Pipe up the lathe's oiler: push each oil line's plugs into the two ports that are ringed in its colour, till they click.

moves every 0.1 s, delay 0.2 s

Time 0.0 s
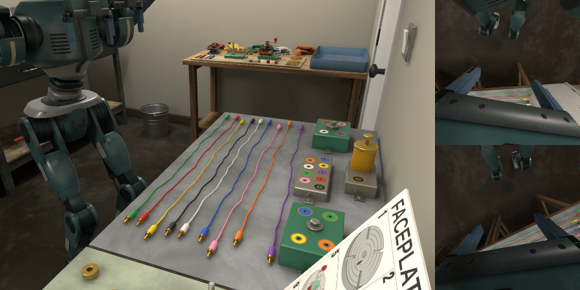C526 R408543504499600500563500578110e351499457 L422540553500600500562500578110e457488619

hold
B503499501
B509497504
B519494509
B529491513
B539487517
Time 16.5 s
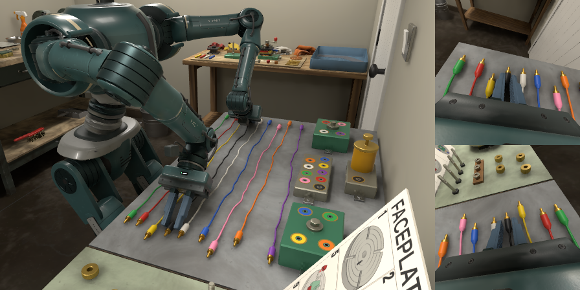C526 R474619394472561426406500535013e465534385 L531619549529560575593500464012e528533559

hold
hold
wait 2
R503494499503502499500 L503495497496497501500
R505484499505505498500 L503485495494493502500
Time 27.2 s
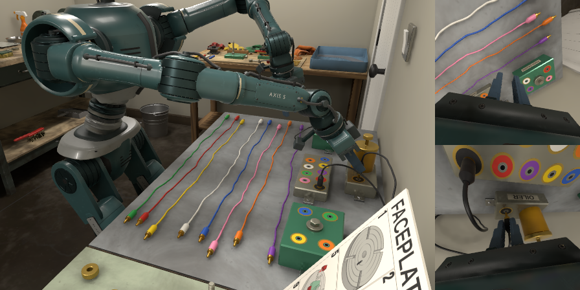C526 R587607431562578502497500600012e483544413 L555592496526596508585473546022e524512559

R498525499500500504500
R497528499500500505500
R496532499499500506500
R496532500499500507500
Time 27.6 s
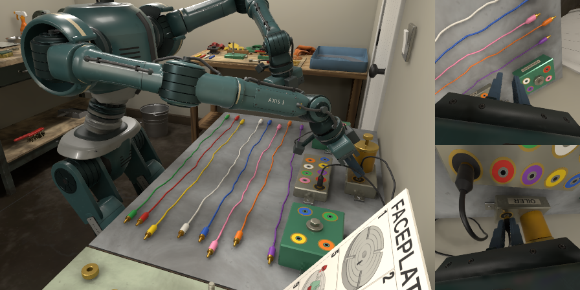C526 R587608431562578502497499600012e483546414 L555592496526596508585473546022e524512559

R496526500499500506500
R497517499500500504500
R498508499500500501500e499497495
R498506500e501496498
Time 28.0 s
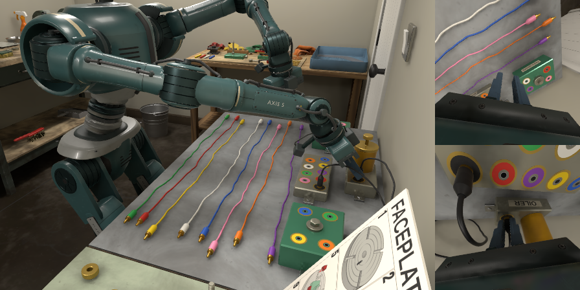C526 R588609431562579502497500600012e483547414 L555592496526596508585473546022e524512559

hold
hold
hold
R499502499500500501500
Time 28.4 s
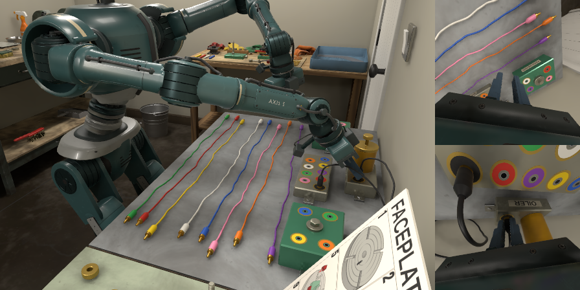C526 R588609431562578502497500600012e483545414 L555592496526596508585473545022e524512559

R499499499
R499498499
hold
hold
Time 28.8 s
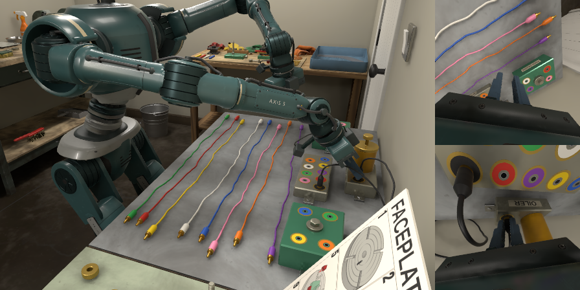C526 R588609431562579502497500600012e483545413 L556593496526596508585473546022e524512559

R500500500500500500500
hold
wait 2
R499500500500500500510
hold
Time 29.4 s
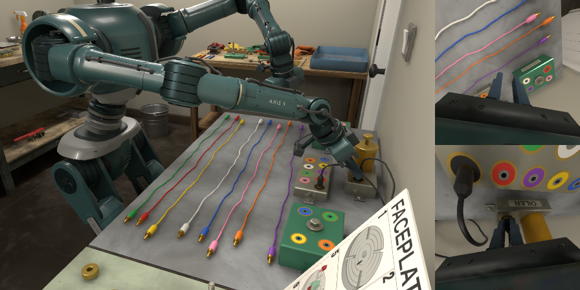C526 R588609431562579502497500600012e483545413 L556592496526596508585473546022e524512559

hold
hold
R498496500 L501501503
R490486499 L503501509
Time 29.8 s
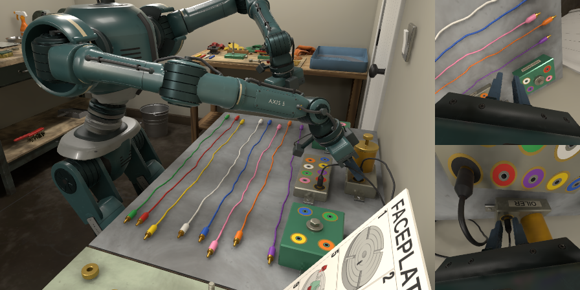C526 R587609431562579502497500600022e483545413 L556592496526596508585473545022e524512559

R480474499 L506502516501501500500
R470462499500500501500 L508503520504503501500
R463457497497497504500e480457468 L509503522508506502500
R460461492492492509500 L508503521513510503500e502507501
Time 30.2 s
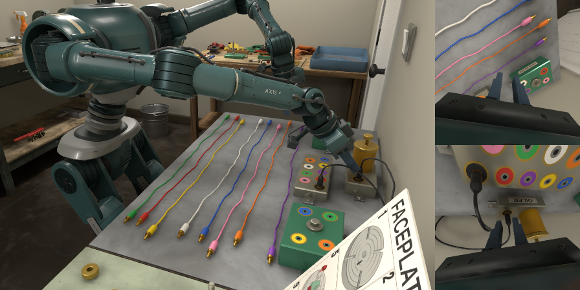C526 R578597431561579502497500600022e479535403 L558594503525596511587473542022e523513563

R460471485487487514500 L508502520516513504500e504508494
R461484477485484517500 L508503519518514505500
R463494471483483519497 L508502518519515504500
R464500468483482519497 L507502518520515504500e504508489
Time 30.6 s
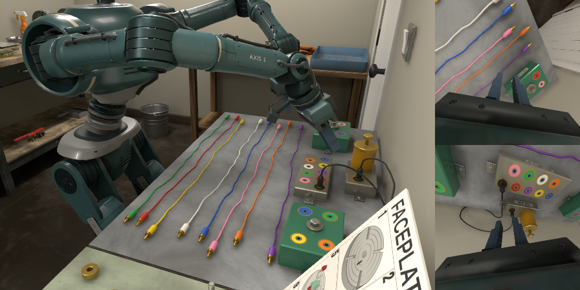C526 R562587423546589496477516596022e471521394 L562594511523593528594471519022e524515562

R465502467483482519500 L508502519519515504500e504510491
R465502467483482519500 L508503519519515505500
R465502468482482520500e494489498 L508503518519515505500
R466502466482483519500e495489499 L508505517519515504500e504511491
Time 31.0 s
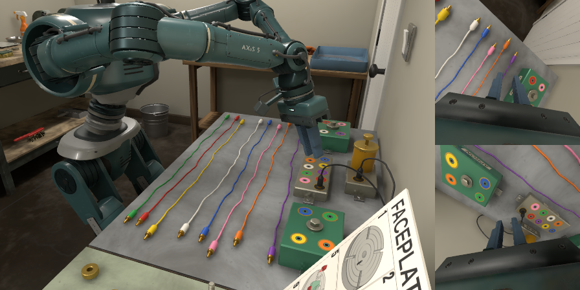C526 R548587410524595482448528581019e467518391 L565595519526584547597476490022e526518557

R466502467482483519497e494490498 L508507516518515504500e505515492
R466501467483483519500e494492496 L508510514518514504500e503512490
R466501467483483519500 L507510511517513504500e502505486
R467502467483483518500e492501492 L506511508515512504500e503508487
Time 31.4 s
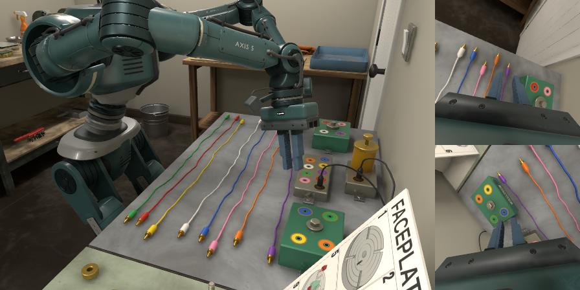C526 R533587396505592461423528557016e465514389 L568599525532572562593488465022e527522553

R470507469483483518500e493509489 L506511507513511503500e502511492
R477516473485485516500e498517491 L506514507510508502500e503515495
R485526479487488513497e504520497 L506516506506505501500e503515498
R496533488491492509500e509525501 L505516505e502513500
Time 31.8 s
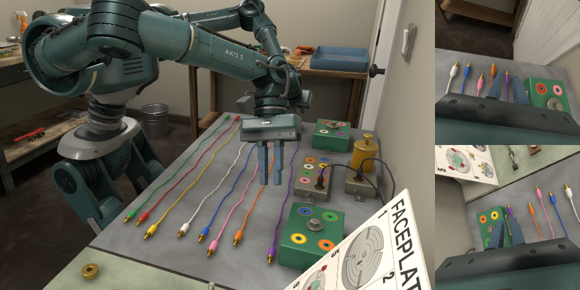C526 R523590385496582443408520534016e462516386 L570603528538563568588499452022e528526549

R503533494495496505500e510528502 L504514504501501500500e501510501
R505527498 L503510503e501510501
R504519499 L502507501e501511502
R502510500 L501504501e500507505
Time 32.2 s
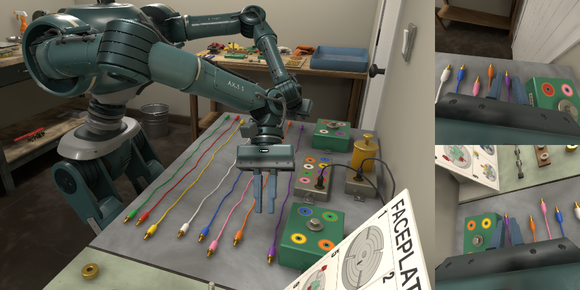C526 R523604381494577436404514526013e466527386 L572609530539561569587500450022e529531549

R501505500 Le500506505
hold
hold
hold
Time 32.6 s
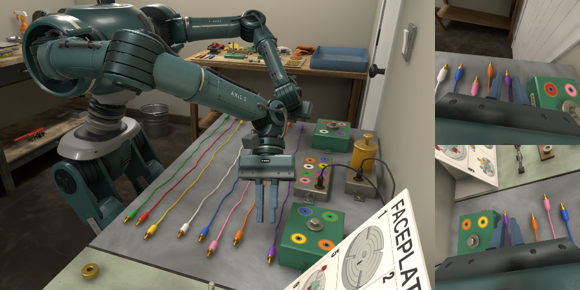C526 R523606381494577436404514526013e466529387 L572610530539561569587500450022e529534550

R504508500
R507517501
R508521501
R507519500
R505516500
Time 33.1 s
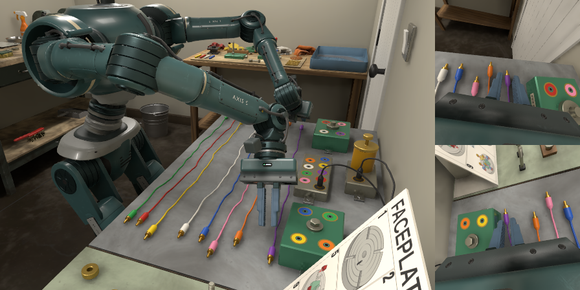C526 R525610381494577436404514526013e469532389 L572610530539561569587500450022e529534550

R503515500
R502512500
R501510499
R501507499
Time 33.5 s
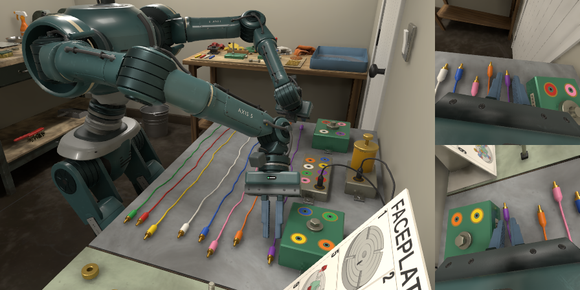C526 R527617381494577436404514526013e471537391 L572610530539561569587500450022e529534550

R501505500
hold
hold
R500503500501500500487
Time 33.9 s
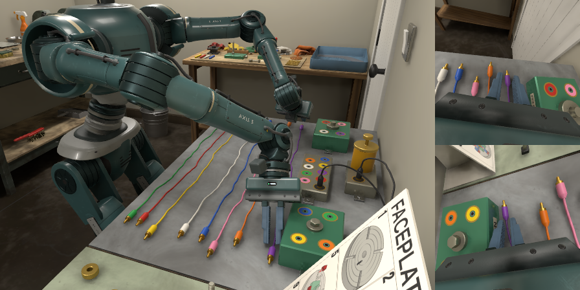C526 R527619381494576436404514526013e471538391 L572610530539561569587500450022e529534550

hold
hold
hold
hold
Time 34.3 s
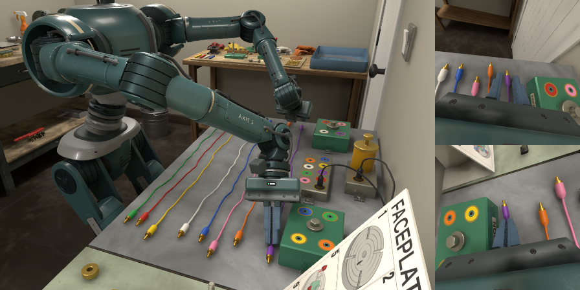C526 R527619381493577436404513526002e471538391 L572610530539561569587500450022e529534550

hold
R496496502500499501500
R491491505501499502500
R487492507502500505500
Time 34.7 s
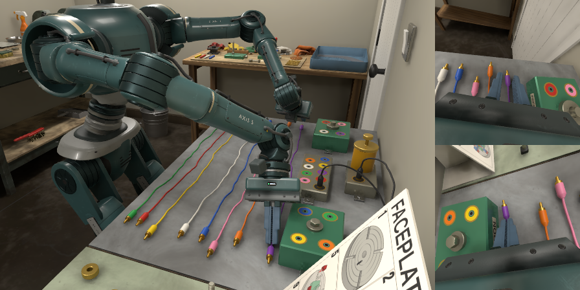C526 R526618382493577436404512525002e471538391 L572610530539561569587500450022e529534550

R488499508503500508500
R492505507502500508500
R498506506502500506500
R500504505
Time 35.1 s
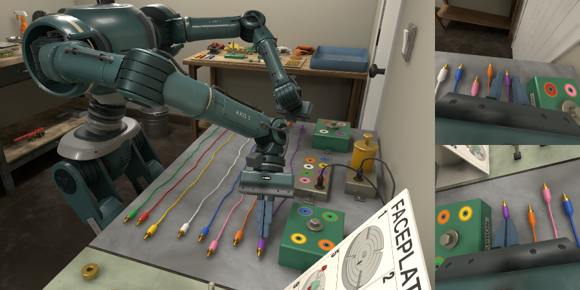C526 R522618384486578439403503525002e470537390 L572610530539561569587500450022e529534550

R501503503500500502520
hold
hold
hold
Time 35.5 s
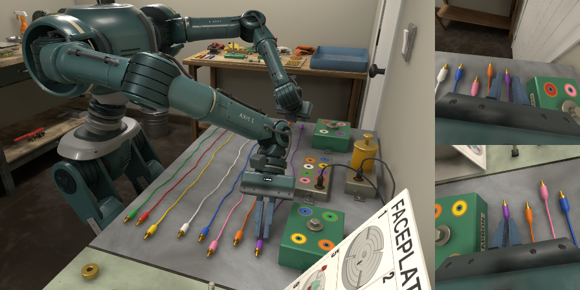C526 R522619386484578439403500526016e472538392 L572610530539561569587500450022e529534550

hold
hold
R498497493500499500500e496493496 L504507504
R495495486500498500500 L508513507500499500500
R494495483500498500500 L508517508
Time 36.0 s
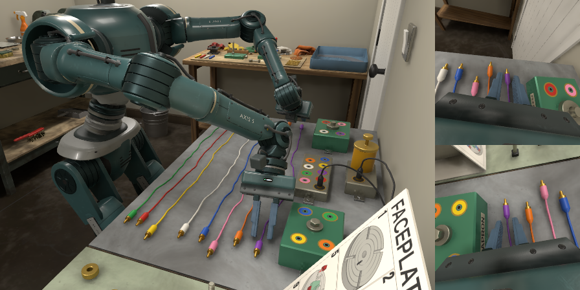C526 R522619385484578439403500525022e471538392 L573611530539561569587500450022e529534550

R495498486500498500500 L506516505
R497502491e496499495 L503514503e500515503
R498507496 L501511501e500515502
R500508498 L500509501e500511501
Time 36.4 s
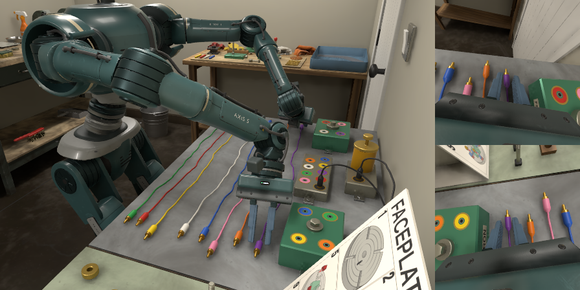C526 R520618379486578439403500522022e468536388 L575618533539561569587500451022e529539550

R500506499 L501506499
L500503499
L500503499500500500497
R500504500501500500478 L500503499499500501478
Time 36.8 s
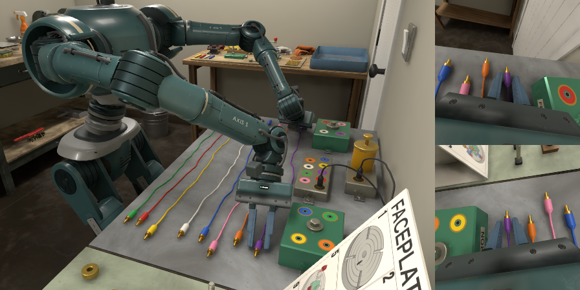C526 R520620379486578438403500523022e468537388 L575619533539561569587500451022e529542550

hold
hold
hold
hold
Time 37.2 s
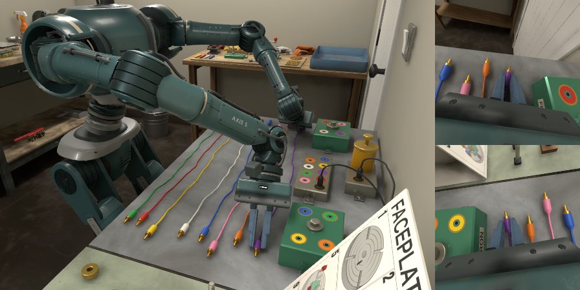C526 R519620379485578439403500523012e468537388 L575619533538561569587501452012e529542550

hold
R502495500502503499500 L501494499498497501500
R503485501504507498500 L502484498495493502500
R505472505507513497500 L502471497492487503500
R505464510510518496500 L501464495490482504500
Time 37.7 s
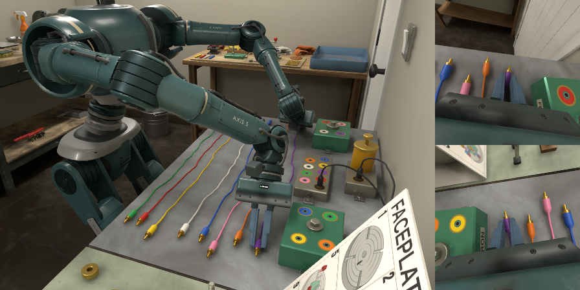C526 R520617379484580442404500527012e468536387 L576617533534564569590500455012e529541551

R509460514512522495500 L503460492488478504500
R511460517513524494500e501484503 L504461490486476503500
R513460520513525492500 L505461488485475502500
R514461522512525490500 L505462488485474501500
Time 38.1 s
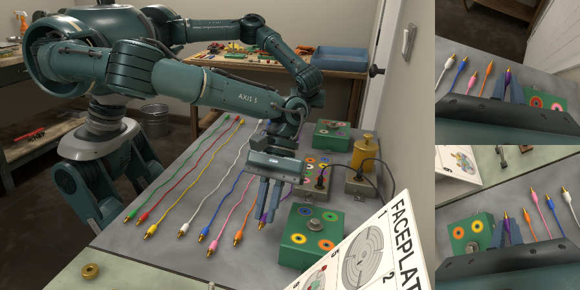C526 R523602384475589462416500554012e467530387 L577601530511576564599500484012e529535552

R516463524511524489500 L505464486485475500500
R518464526510524489500 L504465484485475498500
R520465530509524489500 L503466483486476496500e499485494
R521468533508524488500 L503467482486476495500
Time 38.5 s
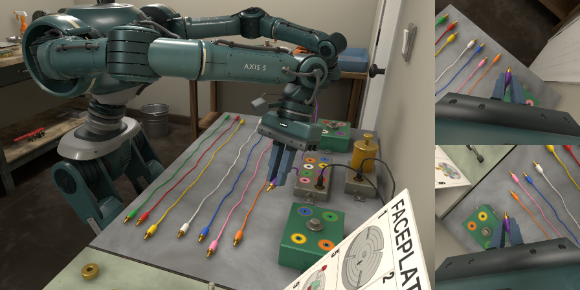C526 R530586394480597485440500580012e467525388 L579586524491588546598500520012e529530549

R523469537506523487500e503485508 L503470480487477495500
R525471541505522488500e505486512 L502472479488478494500
R528473544504520488500e510485518 L501474478489479493500
R529477546503520488500 L500476477490480493500
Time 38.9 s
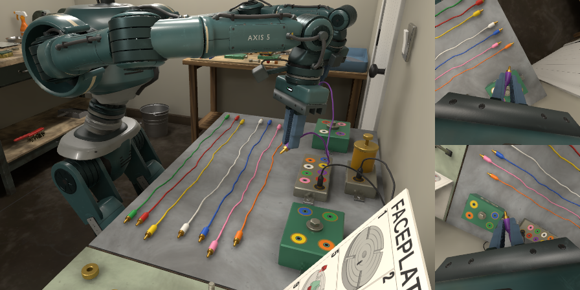C526 R541571411497600499474500596012e469519392 L580571515486597522584499555012e528525548

R530479548502519487500 L501480475490482492500
R531485548501518485500 L502484474490482490500
R531494545501516482500 L506493475488483487500
R530505540500515478500e505495511 L510501477486485483500
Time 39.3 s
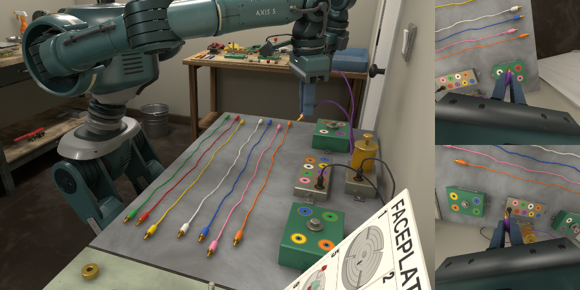C526 R552564429513599500497500600012e474515401 L580564505494600507568499573012e527521549

R527520529498512475500 L515514480485489480500
R522532519497508473500 L518525483484493478500
R517543509497504473500 L520534487484496478500e497520534
R513548502497501474500 L521538491485499478500
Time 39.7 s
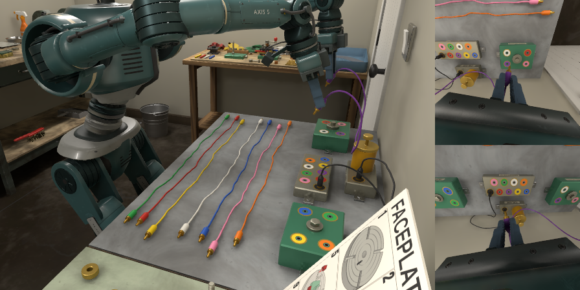C526 R564573443550586492515500599012e475515404 L587570496525596485554499584012e527525561

R509548499496500476500 L519539493487500480500
R507546500497500480500 L516538495489501483500
R505541501498500486500e505531499 L511537496493501488500
R503537500499500492500e505527502 L507535499496500493500
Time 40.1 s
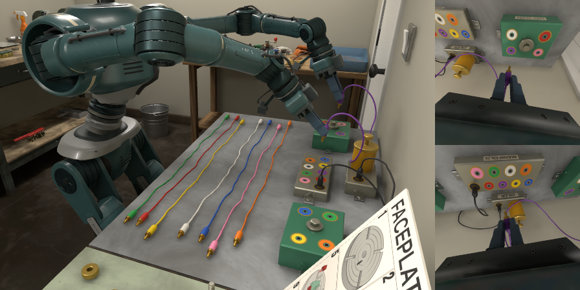C526 R567592443574567489515500599012e476525401 L594586493548582469554500584012e525535571

R502529500e504521503 L503529499
R501522499e503515503 L501522501
R500513499e501509501 L500513500
R500507499e500505500 L500507500
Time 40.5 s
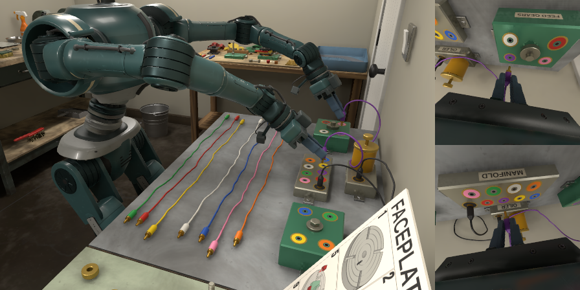C526 R568603443577563489515500599012e478534402 L595596493552579467554500584012e525540572

Re500501500 L500502500
R500500500
hold
hold
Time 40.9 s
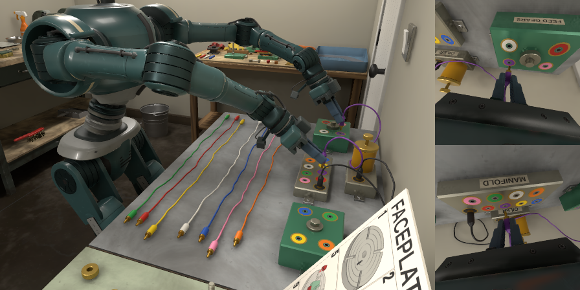C526 R568604443577563489515500599012e478535402 L595598493552579467554500584012e525541572

hold
R501503500 L499503499
R502507501 L499505498
R502510501 L500508498
R501511501 L500510499
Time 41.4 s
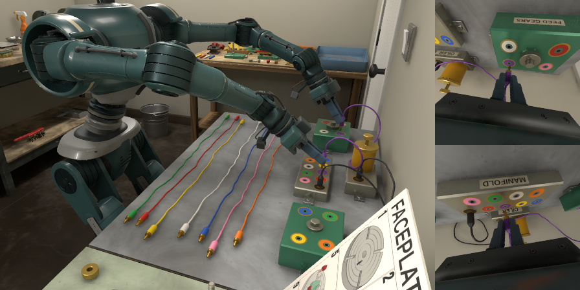C526 R569606443577563488515500599012e478536402 L595599493552579467554500584012e525542572

R500512500500500501500 L500512500
R499514500500500502500 L500513500501500501500
R499517500e501506503 L499518501501500502500
R498521500501500503500e502507505 L499523501502500503500e502503494
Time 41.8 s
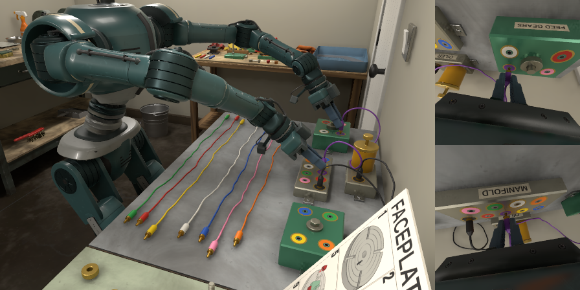C526 R569610443577563488515500599012e479539403 L595602492552579467554499584012e525544571

R498525500501500505500 L498528501503500505500e501505493
R497528501501500507500 L498533502504500506500e502508491
R497529501 L497533502
R497528500 L497528501
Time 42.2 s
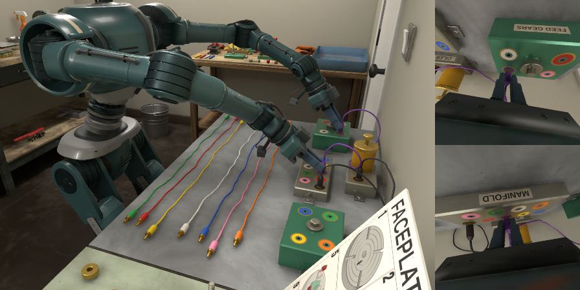C526 R569611443577563488515500599012e480540405 L595604492552579468554499584012e525544569

R498517500501499505500 L498518501502501504500
R499507500501499502500 L499508500501501502500
R500505500 L499506500
L499505500500500502500
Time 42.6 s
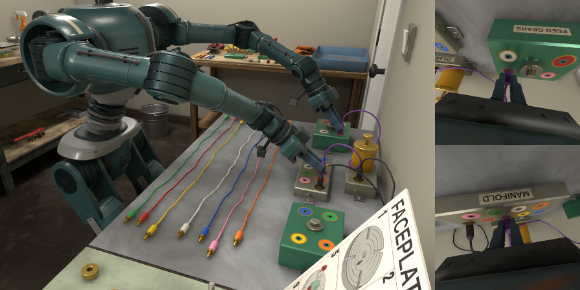C526 R569611443577562488515500599012e479540404 L595604493553578467554499584012e525544571

hold
R499504500500500501500
hold
hold
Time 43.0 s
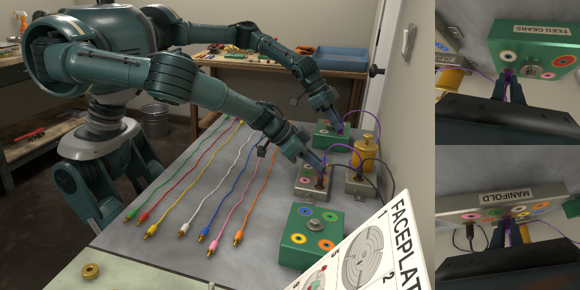C526 R569611443577563489515500599012e479540403 L595604493552579467554500584012e525544571

R500501500 L499503500
R500499500500500500500 L500500499
R500498500 L500500499500500500500
hold
hold
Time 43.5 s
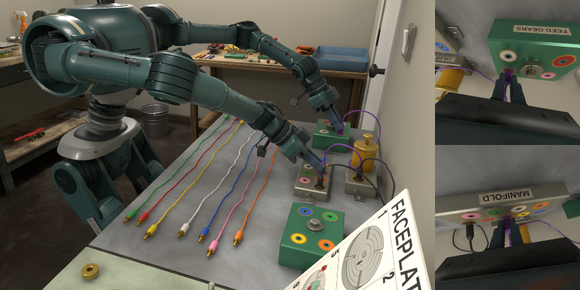C526 R569611443577563489515500599012e479540403 L595604493552579467554500584012e525544571

hold
R500500500
hold
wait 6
R500500500500500500510 L500500499500500500510
